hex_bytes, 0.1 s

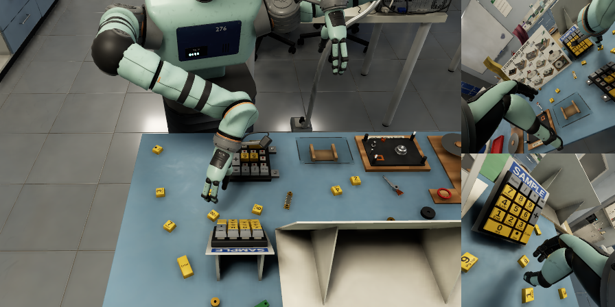R -31 709 546, -2 100 -2, -54 -3 -84, 31, tips 12 17 104, 18 62 105, 3 61 105. L 242 509 806, 0 100 0, -24 0 97, 81, tips 13 10 103, 18 -89 104, 3 -90 105. Base. Camera 1575, 0 72 69, 100 0 0

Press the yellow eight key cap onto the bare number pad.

81E87C86980F7EF8929B9800800800800800800800800800800800800800800800000800800800800800800800800800800800800
